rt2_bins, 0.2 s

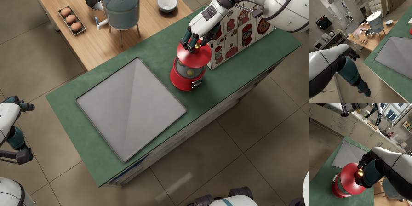R 723 120 259, 0 1 -100, -26 97 1, 32, tips 21 32 153, 34 84 154, 9 84 155. L 492 696 326, 0 0 -100, -100 0 0, 119, tips 21 14 152, 30 -130 154, 6 -130 154. Camera 271 401 962, 34 -10 -93, -21 -98 3

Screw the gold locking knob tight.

0 128 128 128 128 128 128 192 129 129 128 128 128 128 128 126 128 128 128 128 128 128 128 0 128 128 128 128 128 128 128 128 128
